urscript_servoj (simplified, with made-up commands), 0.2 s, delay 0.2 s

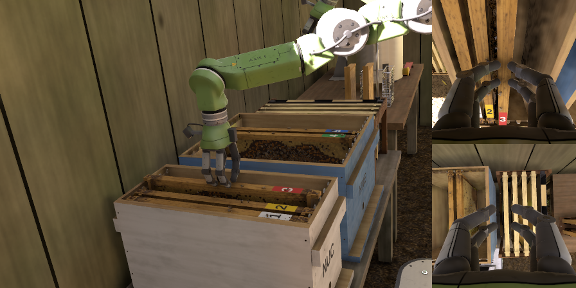R joints 13 -30 86 69 46 -117 119, 548 -274 1046, 50 0 -87, -1 -100 0, 25, tips 18 -21 147, 18 21 147, -18 21 147, -18 -21 147. L joints 26 24 45 15 31 -101 96, 568 435 830, 0 0 -100, 0 -100 0, 11, tips 18 13 144, 18 -14 145, -18 -14 145, -18 16 146. Torso joints 743. Base. Camera 73 1298 1276, 47 -82 -33, -88 -46 -13
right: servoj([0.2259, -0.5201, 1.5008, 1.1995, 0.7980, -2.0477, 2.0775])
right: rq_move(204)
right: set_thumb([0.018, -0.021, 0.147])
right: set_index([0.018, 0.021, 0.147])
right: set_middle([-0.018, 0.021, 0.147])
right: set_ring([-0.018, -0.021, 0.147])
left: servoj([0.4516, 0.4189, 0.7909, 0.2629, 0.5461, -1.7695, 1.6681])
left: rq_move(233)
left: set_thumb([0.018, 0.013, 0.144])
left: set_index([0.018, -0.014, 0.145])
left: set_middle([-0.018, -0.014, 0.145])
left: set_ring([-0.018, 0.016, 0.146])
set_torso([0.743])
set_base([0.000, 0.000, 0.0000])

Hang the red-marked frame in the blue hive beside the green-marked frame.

right: servoj([0.2286, -0.5243, 1.4994, 1.2041, 0.7989, -2.0453, 2.0741])
left: servoj([0.4527, 0.4003, 0.8356, 0.2648, 0.5614, -1.8008, 1.6807])
left: rq_move(255)
left: set_thumb([0.018, -0.009, 0.132])
left: set_index([0.018, 0.021, 0.123])
left: set_middle([-0.018, 0.021, 0.123])
left: set_ring([-0.018, -0.021, 0.123])
set_base([0.000, 0.000, 0.0001])
